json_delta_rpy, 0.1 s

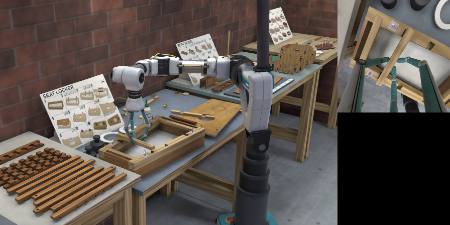R 574 10 121, -1 0 -100, -72 -70 1, 23, tips 0 -20 200, 12 9 199, -15 10 199. Base. Camera 700 1793 971, -14 -92 -37, -99 15 1

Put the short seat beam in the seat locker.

{"arm": {"position": {"x": 0.6, "y": 0.4, "z": -2.8}, "rotation": {"roll": 0.2, "pitch": 0.0, "yaw": 0.0}, "grip": 0.04}}
